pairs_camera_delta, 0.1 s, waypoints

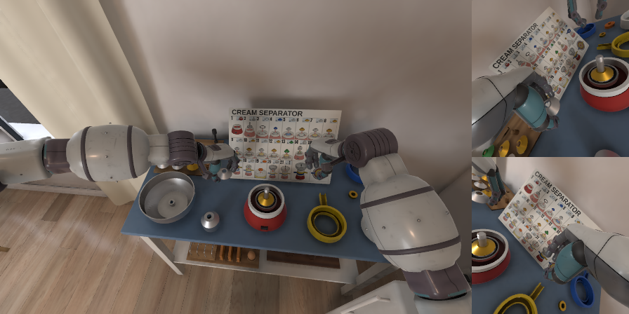R 273 43 762, 6 65 76, -24 -73 64, 26, tips 21 35 153, 34 82 154, 9 81 154. L -41 57 835, 7 63 78, -68 60 -42, 49, tips 21 -22 153, 34 -91 154, 9 -93 154. Base. Camera 810, -6 -65 -76

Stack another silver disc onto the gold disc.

R: position x=+0 y=+0 z=+0 rotation rx=+0.0 ry=-0.3 rz=-0.5 grip=+1 thumb thumb_x=+0 thumb_y=+0 thumb_z=-1 index index_x=+0 index_y=+1 index_z=+0 middle middle_x=+0 middle_y=+1 middle_z=+0 | L: position x=+35 y=+18 z=-33 rotation rx=-0.2 ry=-0.2 rz=+0.0 grip=-15 thumb thumb_x=+0 thumb_y=-4 thumb_z=+0 index index_x=-1 index_y=+1 index_z=-1 middle middle_x=+0 middle_y=+2 middle_z=-1 | base forward=+0 left=+0 turn_left=+0.0
